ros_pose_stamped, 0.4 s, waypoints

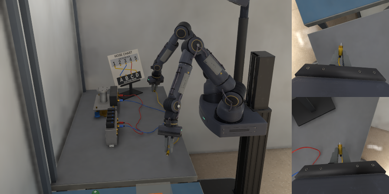R 440 -418 941, 11 -32 -94, -93 -36 1, 12. L 432 382 924, 11 31 -94, 93 -36 -1, 12. Base. Camera 591 1620 1715, -4 -93 -38, -100 5 -3
right_pose: {position: {x: 0.4400, y: -0.4181, z: 0.9410}, orientation: {x: 0.813, y: -0.557, z: 0.138, w: 0.100}}
right_gripper: {position: 0.0123}
left_pose: {position: {x: 0.4322, y: 0.3824, z: 0.9241}, orientation: {x: -0.814, y: -0.557, z: -0.137, w: 0.098}}
left_gripper: {position: 0.0123}
base: {forward: 0.0000, left: 0.0000, turn_left: 0.000}

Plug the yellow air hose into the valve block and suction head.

right_pose: {position: {x: 0.5242, y: -0.4131, z: 0.9708}, orientation: {x: 0.909, y: -0.378, z: 0.164, w: 0.064}}
right_gripper: {position: 0.0003}
left_pose: {position: {x: 0.5169, y: 0.2934, z: 0.9278}, orientation: {x: -0.925, y: -0.336, z: -0.165, w: 0.058}}
left_gripper: {position: 0.0003}
base: {forward: -0.0001, left: 0.0000, turn_left: 0.000}
